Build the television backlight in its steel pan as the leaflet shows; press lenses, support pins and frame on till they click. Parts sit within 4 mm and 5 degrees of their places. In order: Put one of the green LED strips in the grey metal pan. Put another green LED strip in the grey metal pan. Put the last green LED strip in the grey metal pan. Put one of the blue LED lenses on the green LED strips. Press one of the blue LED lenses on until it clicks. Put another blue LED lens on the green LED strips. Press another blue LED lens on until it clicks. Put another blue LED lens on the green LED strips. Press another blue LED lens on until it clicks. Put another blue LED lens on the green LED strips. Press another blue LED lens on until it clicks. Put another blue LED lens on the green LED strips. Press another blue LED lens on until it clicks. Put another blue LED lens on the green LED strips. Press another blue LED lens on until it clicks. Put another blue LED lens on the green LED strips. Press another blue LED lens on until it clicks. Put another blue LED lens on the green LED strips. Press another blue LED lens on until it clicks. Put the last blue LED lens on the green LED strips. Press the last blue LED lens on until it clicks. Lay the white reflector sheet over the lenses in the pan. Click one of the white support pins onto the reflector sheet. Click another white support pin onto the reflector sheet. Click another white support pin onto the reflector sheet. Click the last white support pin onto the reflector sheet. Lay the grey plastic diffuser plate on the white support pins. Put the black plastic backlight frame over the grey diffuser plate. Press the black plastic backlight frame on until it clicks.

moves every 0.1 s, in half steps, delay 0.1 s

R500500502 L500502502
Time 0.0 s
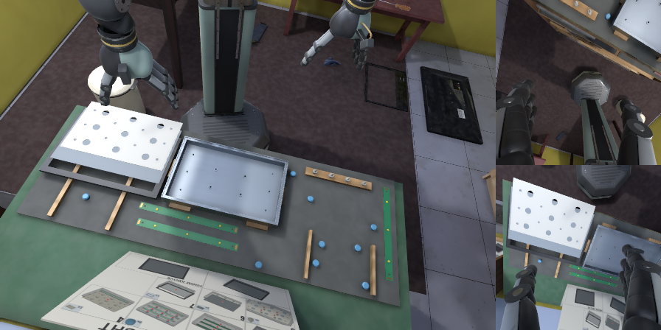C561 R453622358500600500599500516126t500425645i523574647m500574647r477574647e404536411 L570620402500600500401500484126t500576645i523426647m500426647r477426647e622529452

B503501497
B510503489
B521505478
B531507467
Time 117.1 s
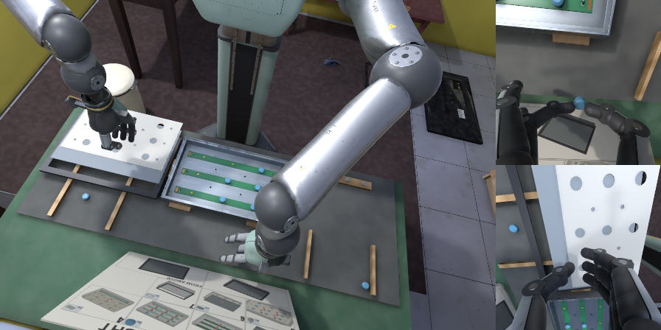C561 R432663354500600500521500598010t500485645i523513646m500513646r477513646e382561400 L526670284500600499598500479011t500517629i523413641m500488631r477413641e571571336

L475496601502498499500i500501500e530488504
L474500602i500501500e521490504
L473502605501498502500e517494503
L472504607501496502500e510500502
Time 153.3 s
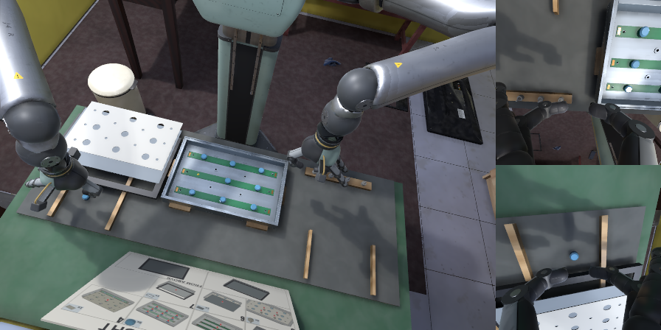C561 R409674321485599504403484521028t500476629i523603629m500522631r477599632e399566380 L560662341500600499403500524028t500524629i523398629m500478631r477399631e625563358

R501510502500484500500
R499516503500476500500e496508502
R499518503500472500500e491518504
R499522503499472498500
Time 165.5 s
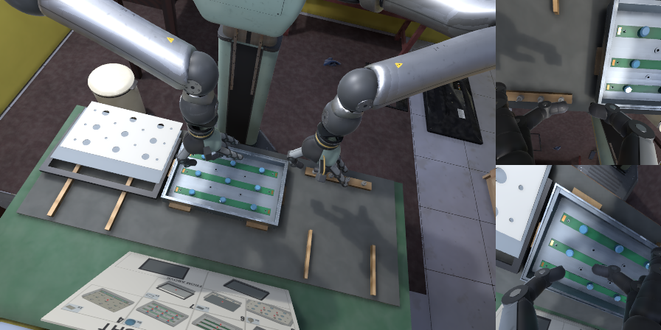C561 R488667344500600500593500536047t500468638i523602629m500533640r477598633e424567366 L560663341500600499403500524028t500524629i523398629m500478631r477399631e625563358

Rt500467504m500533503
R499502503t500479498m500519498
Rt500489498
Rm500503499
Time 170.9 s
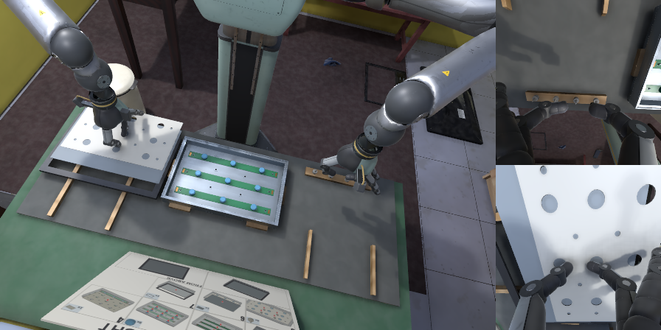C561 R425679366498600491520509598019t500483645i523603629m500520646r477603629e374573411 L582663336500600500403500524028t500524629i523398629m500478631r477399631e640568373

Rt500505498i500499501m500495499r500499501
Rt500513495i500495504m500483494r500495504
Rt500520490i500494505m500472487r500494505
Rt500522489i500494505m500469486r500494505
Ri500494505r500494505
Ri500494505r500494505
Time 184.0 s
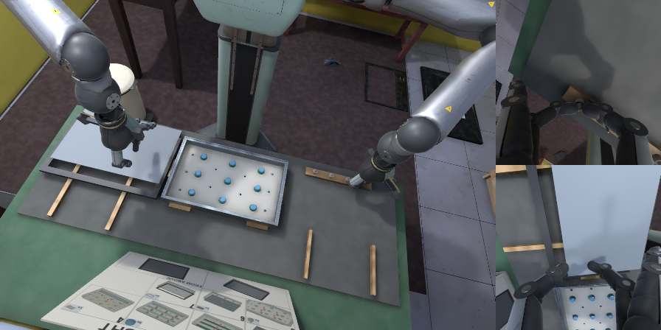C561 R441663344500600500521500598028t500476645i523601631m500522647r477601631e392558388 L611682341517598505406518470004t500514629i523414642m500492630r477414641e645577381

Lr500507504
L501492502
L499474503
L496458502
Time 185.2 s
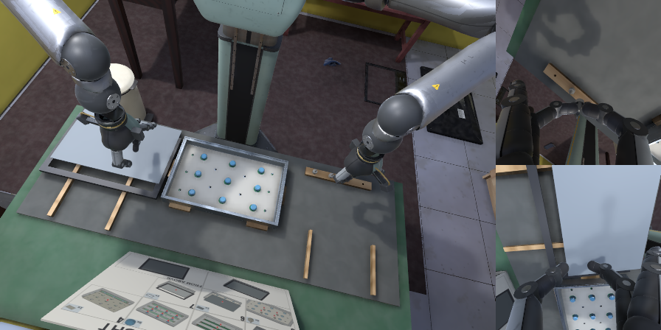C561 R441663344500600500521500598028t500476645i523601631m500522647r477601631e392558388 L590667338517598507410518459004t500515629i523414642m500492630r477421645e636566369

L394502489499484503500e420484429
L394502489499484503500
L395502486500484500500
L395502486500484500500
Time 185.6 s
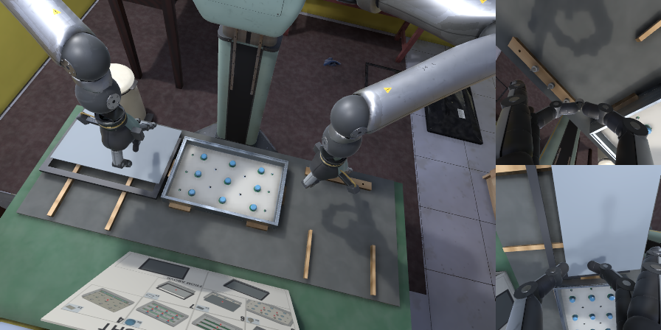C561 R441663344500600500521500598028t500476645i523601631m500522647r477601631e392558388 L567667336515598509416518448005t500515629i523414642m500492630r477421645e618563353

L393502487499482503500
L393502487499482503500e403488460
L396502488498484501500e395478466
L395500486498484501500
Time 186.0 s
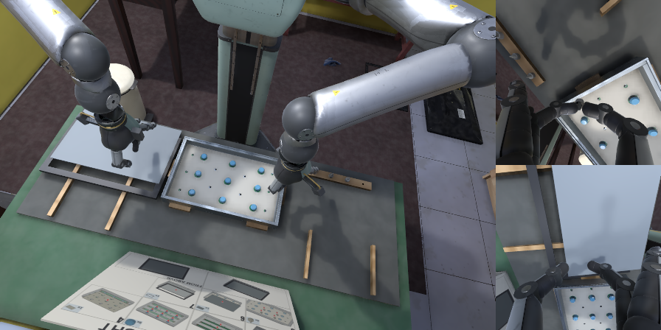C561 R441663344500600500521500598028t500476645i523601631m500522647r477601631e392558388 L540667332514598511425518437005t500515629i523414642m500492630r477421645e592561340

L396502488501484502500
L405504488501484502500
L418510489498484501500
L445524494
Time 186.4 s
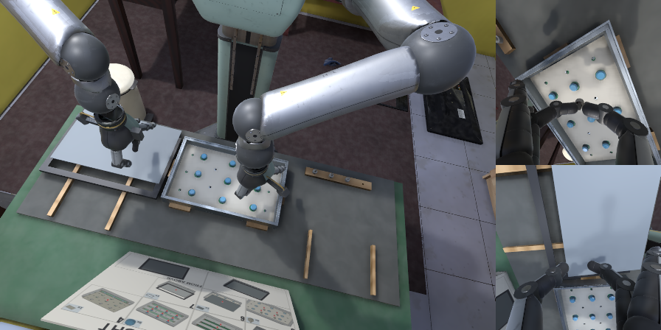C561 R441663344500600500521500598028t500476645i523601631m500522647r477601631e392558388 L521668330512598513432518429005t500515629i523414642m500492630r477421645e578563337

L471534500t500493495m500509496
L489524500
hold
hold
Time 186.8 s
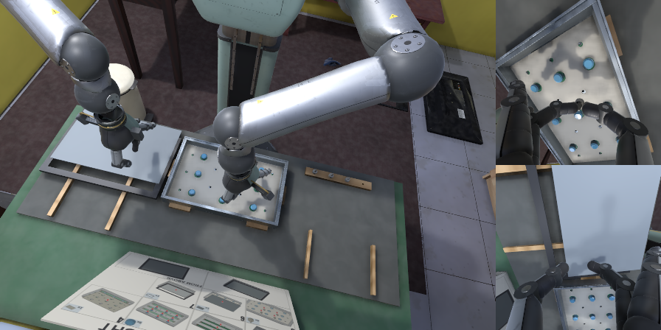C561 R441663344500600500521500598028t500476645i523601631m500522647r477601631e392558388 L515673329512598513434518427005t500515629i523414642m500492630r477421645e569567336

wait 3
L503502501
hold
hold
L503504503
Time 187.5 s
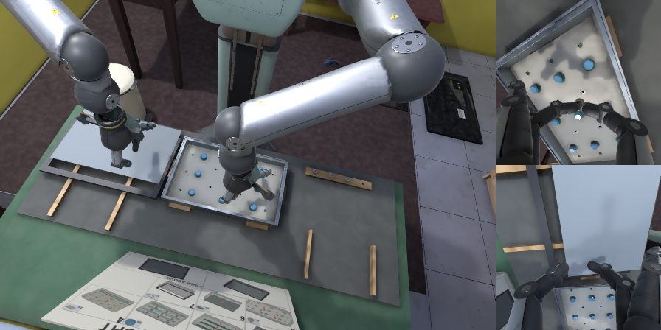C561 R441663344500600500521500598028t500476645i523601631m500522647r477601631e392558388 L515673329512598513434517427005t500515629i523414642m500492630r477421645e569567336

L503518503496500502500
L503532503493500503500
L502532504493500503500
L501526502494500501500
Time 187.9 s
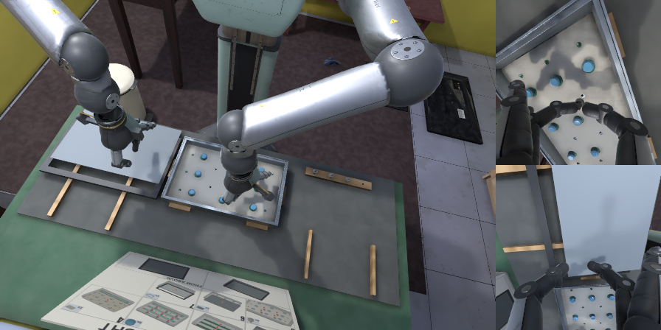C561 R441663344500600500521500598028t500476645i523601631m500522647r477601631e392558388 L515678329510599509433513427005t500515629i523414642m500492630r477421645e570570336

L501522502496500500500
L501518502
L501516502
L503520503
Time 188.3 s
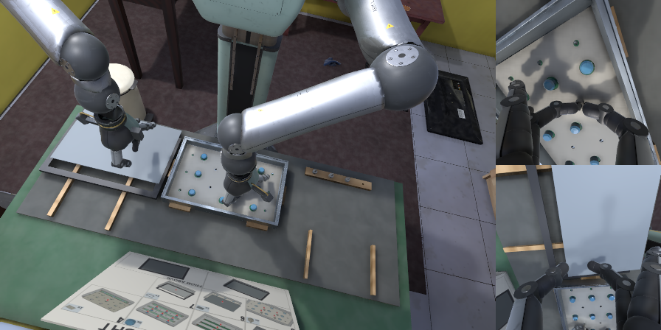C561 R441663344500600500521500598028t500476645i523601631m500522647r477601631e392558388 L515681329510599507433512426005t500515629i523414642m500492629r477421645e570572336

L503524503e491508500
L503526503m500508498
L503520503t500493497m500510496
L503520503
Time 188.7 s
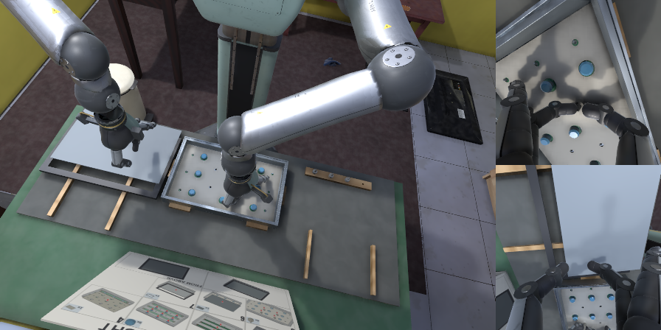C561 R441663344500600500521500598028t500476645i523601631m500522647r477601631e392558388 L515682329510599507434512426006t500514628i523414642m500491628r477420645e569572336

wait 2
L504512505
L504506505
L503500503
L503496503
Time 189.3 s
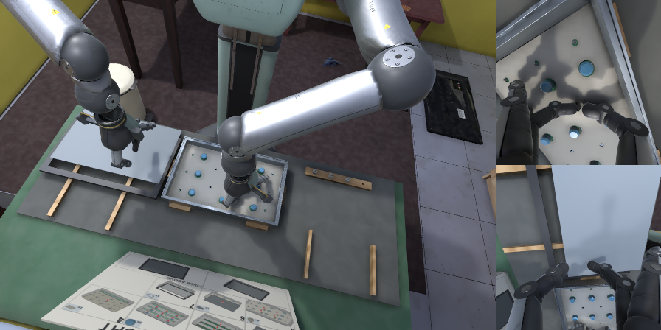C561 R441663344500600500521500598028t500476645i523601631m500522647r477601631e392558388 L515682329510599507433512426005t500514628i523414642m500491629r477420645e569572336

L503494503
L502490504
hold
L501496502
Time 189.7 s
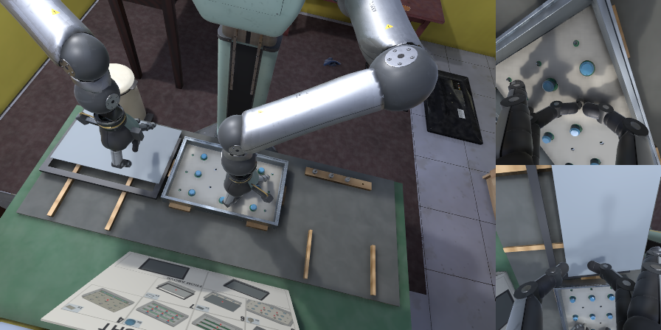C561 R441663344500600500521500598028t500476645i523601631m500522647r477601631e392558388 L515681329510599507433512426001t500513629i523414642m500494629r477421645e570571336

L501502502t500494497m500509495
L501508502
L501512502
L503514501
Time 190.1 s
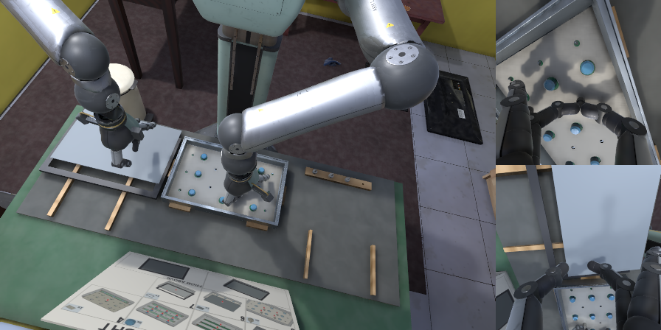C561 R441663344500600500521500598028t500476645i523601631m500522647r477601631e392558388 L515681329510599507433512426000t500512628i523414642m500494629r477421645e570571336

L503518501
L503520501
L503520501
hold
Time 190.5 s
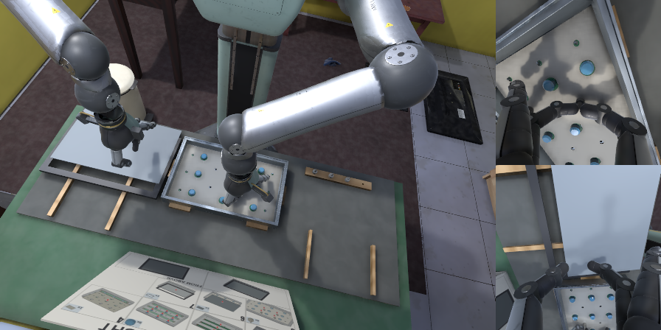C561 R441663344500600500521500598028t500476645i523601631m500522647r477601631e392558388 L515681329510599507433512426001t500512627i523414642m500493628r477421645e570572336

hold
L503510503t500497500m500508498
L503502501t500499500i500499500m500503499
L503500501t500500499m500500499
L503498501t500501499m500499499
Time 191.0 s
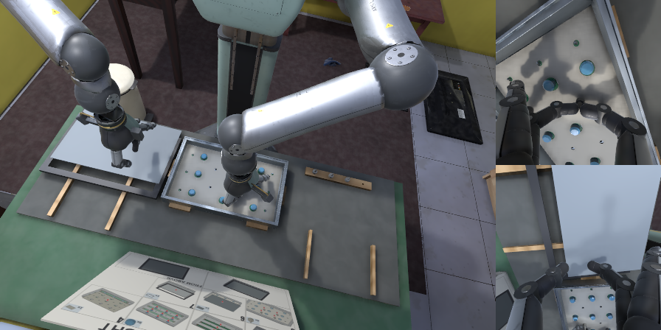C561 R441663344500600500521500598028t500476645i523601631m500522647r477601631e392558388 L515681329510599507433512426001t500512627i523414642m500493629r477421645e570572336

L503494501m500499500
L501488502t500502500i500502501m500498500
L500480504t500504501i500496498m500495501r500493496
L502470504t500508502i500490493m500490502r500487492
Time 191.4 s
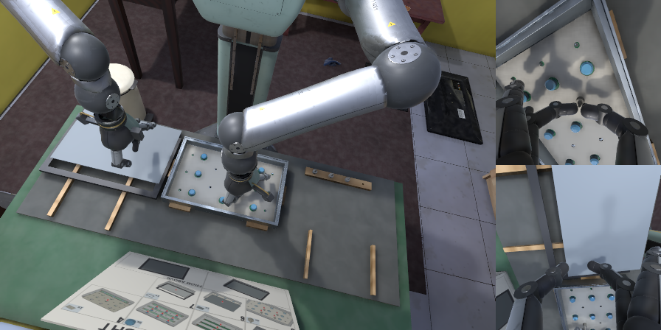C561 R441663344500600500521500598028t500476645i523601631m500522647r477601631e392558388 L515679329510599507433512426003t500513626i523414642m500491628r477420645e570571336

L511460504t500511503i500489492m500489502r500483489
L524456505500498500500t500508502i500491493m500491501r500487491
L535470509501486502500i500492493r500489492
L542486510501472502500i500494495r500493494
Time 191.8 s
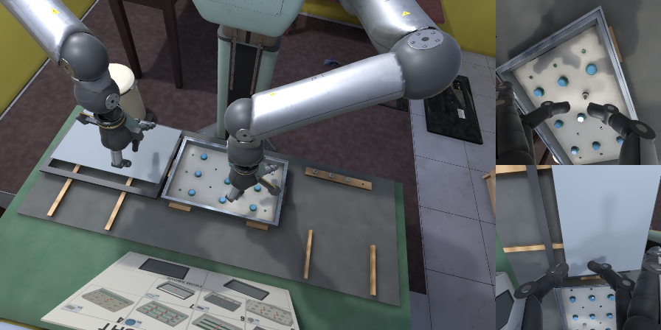C561 R441663344500600500521500598028t500476645i523601631m500522647r477601631e392558388 L519670329510599507435512425024t500522628i523403634m500480630r477404634e574565337

L556498512503466501500r500495496e557496509
L568502515503464501500i500498498
L575502516503464501500i500499499
L577502516502464499500
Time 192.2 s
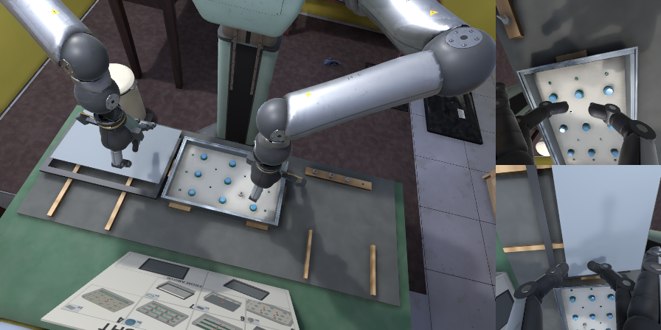C561 R441663344500600500521500598028t500476645i523601631m500522647r477601631e392558388 L531669332507599510456512411026t500523629i523398630m500479630r477397629e588565339

L575502515502464499500
L573502515503464501500
L575502516503466501500
L576502518502466499500
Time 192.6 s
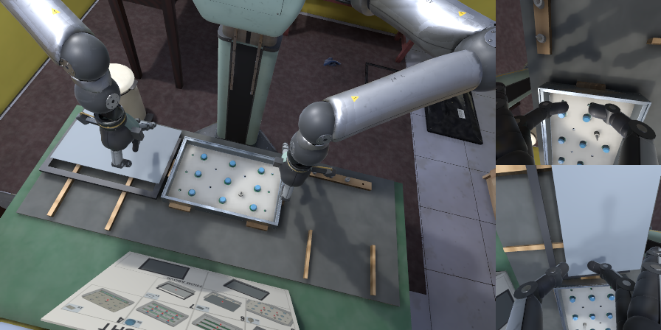C561 R441663344500600500521500598028t500476645i523601631m500522647r477601631e392558388 L550669335502599514485514402027t500523629i523398629m500479630r477397629e611567347

L575502516502464499500
L575504516500464500500e569504550
L575504516500464500500
L573502515503464501500
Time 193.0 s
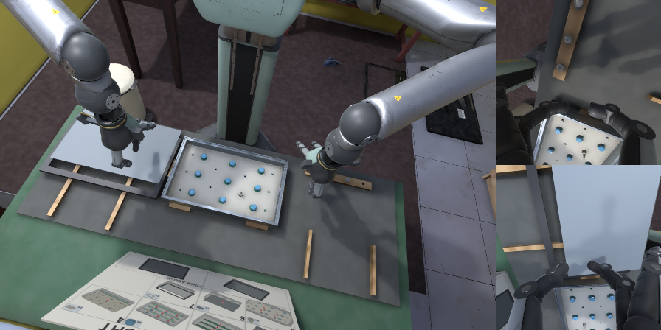C561 R441663344500600500521500598028t500476645i523601631m500522647r477601631e392558388 L566670338498599514512514402027t500523629i523398629m500479630r477397629e627569359

L574502517503464501500
L574502517502464499500
L574502517502464499500
L573502515502464499500
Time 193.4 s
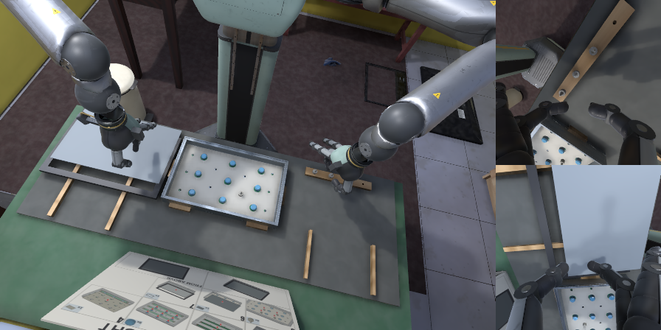C561 R441663344500600500521500598028t500476645i523601631m500522647r477601631e392558388 L583670341493599515539516409027t500523629i523398629m500479630r477397629e640573373

L573502515502466499500
L568502515500468500500
L548508514500476500500
L526514508500486500500
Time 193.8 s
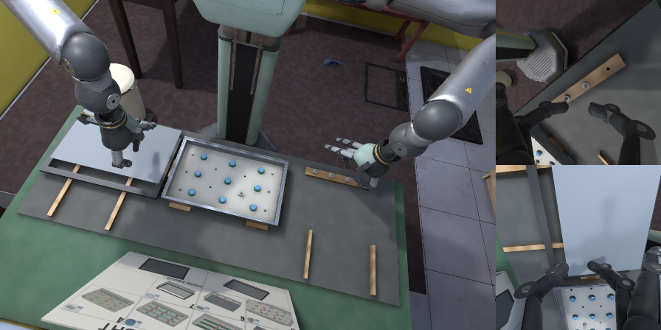C561 R441663344500600500521500598028t500476645i523601631m500522647r477601631e392558388 L596670343490599514557517420027t500523629i523398629m500479630r477397629e647576385

L510510502
L501504502
hold
hold
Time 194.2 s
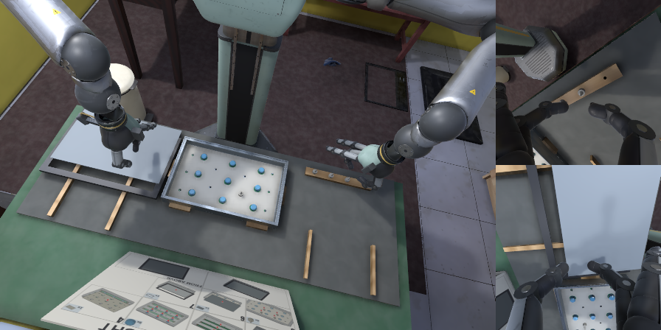C561 R441663344500600500521500598028t500476645i523601631m500522647r477601631e392558388 L598672344489598514560517422027t500523629i523398629m500479630r477397629e649577388

hold
hold
L498500501
L496500502
hold
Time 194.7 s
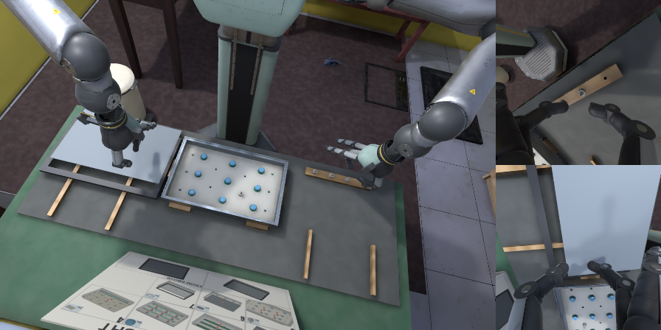C561 R441663344500600500521500598028t500476645i523601631m500522647r477601631e392558388 L598672344489598513560517422027t500523629i523398629m500479630r477397629e648577388

hold
hold
L497522503
L495542504
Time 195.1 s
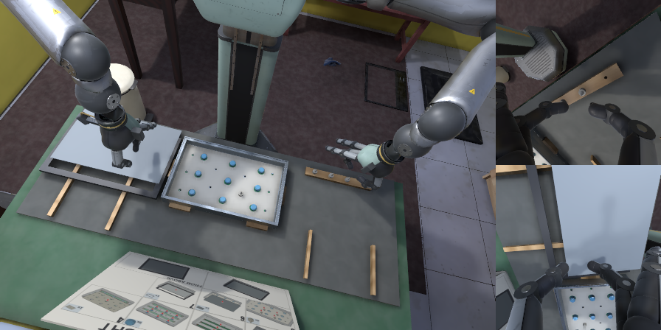C561 R441663344500600500521500598028t500476645i523601631m500522647r477601631e392558388 L597673344489599513560517422027t500523629i523398629m500479630r477397629e648577387

L496546502
L498542501
L499534503
L500524504
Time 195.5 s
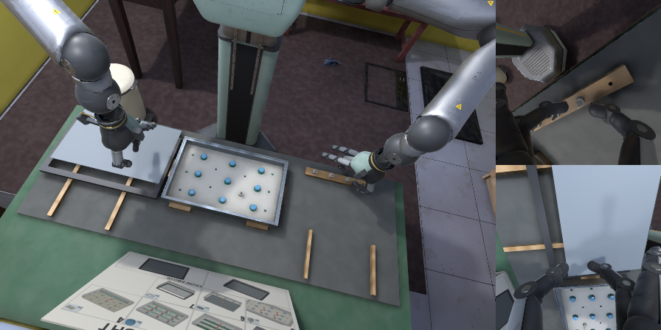C561 R441663344500600500521500598028t500476645i523601631m500522647r477601631e392558388 L597682344489598514560517422027t500523629i523398629m500479630r477397629e647578385

L500514504
hold
L498506505502500499500t500501502
hold
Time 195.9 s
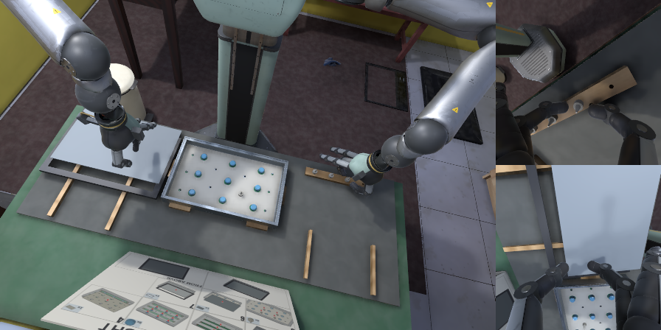C561 R441663344500600500521500598028t500476645i523601631m500522647r477601631e392558388 L597684343489599513560517422026t500522627i523398629m500479630r477397629e647579384

hold
L498500505t500500502m500501500
L498496505t500497502m500505500
L497496503t500496501
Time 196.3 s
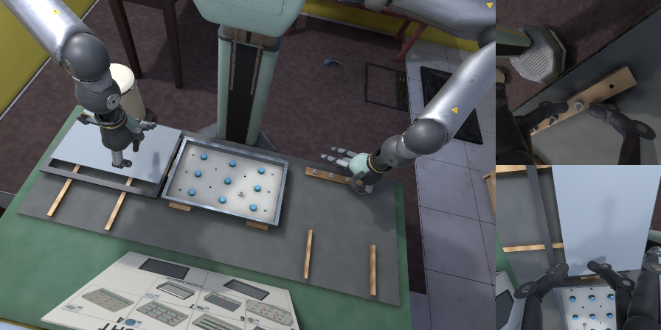C561 R441663344500600500521500598028t500476645i523601631m500522647r477601631e392558388 L597683344490599514560517422026t500523628i523398629m500479630r477397629e646579384

Lt500495500m500505500
Lt500496500m500505500
Lt500497500m500505500
Lt500497500m500505500
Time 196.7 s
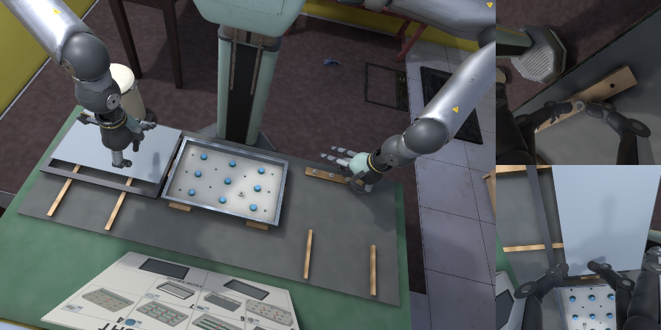C561 R441663344500600500521500598028t500476645i523601631m500522647r477601631e392558388 L597683344490598514560517422014t500518629i523398629m500486630r477397629e647579384

Lt500496499m500505500
Lm500505500
Lt500496500m500505500
Lt500500499m500502499
Lt500498498i500503503m500505497r500502502
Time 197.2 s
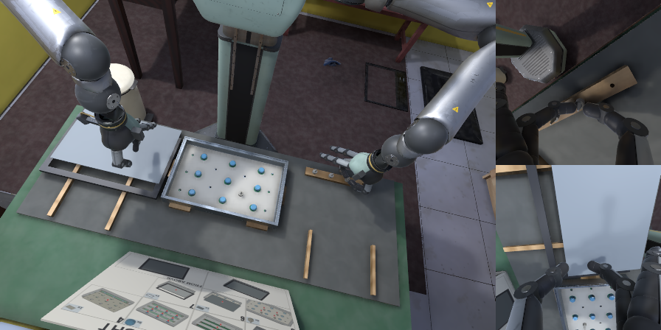C561 R441663344500600500521500598028t500476645i523601631m500522647r477601631e392558388 L597683344490598514560517422008t500516629i523398629m500490631r477397629e647579384

Li500505505r500504503
Lt500496498i500506505m500506497r500505504
L499498503t500495498m500507497r500505504
L499482503i500503503m500508496r500506505
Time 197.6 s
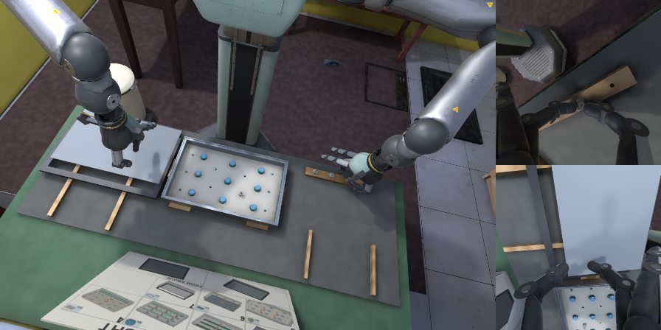C561 R441663344500600500521500598028t500476645i523601631m500522647r477601631e392558388 L597683344490598514560517422008t500516629i523402633m500490631r477401632e647579384

L499462503t500494497i500501501r500506505
L492440501i500501501m500510494r500507505
L480428500500498500500
L453446499500490500500t500493496i500503502m500511493
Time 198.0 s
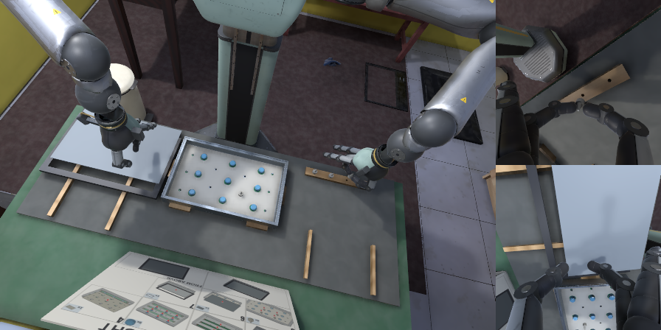C561 R442663344500600500521500598028t500476645i523601631m500522647r477601631e392558388 L596672344490599514560517422007t500515629i523407637m500490631r477409639e648577387

L423474500500480500500i500503502r500504502
L403492500500476500500i500503502r500505503
L396500499500476500500i500504502r500505503e460478430
L396502499500476500500i500504502r500505503
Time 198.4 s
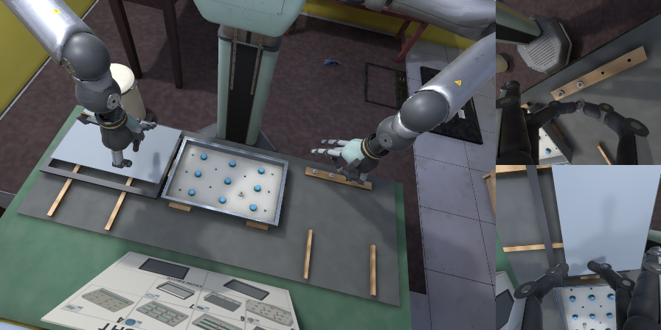C561 R441663344500600500521500598028t500476645i523601631m500522647r477601631e392558388 L579667343488599512571517432007t500515629i523410639m500490631r477414641e642574375

L394502499500476500500i500504502
L395502501499476503500i500505503
L396500499499474503500i500506503
L397502500499476503500e427492434
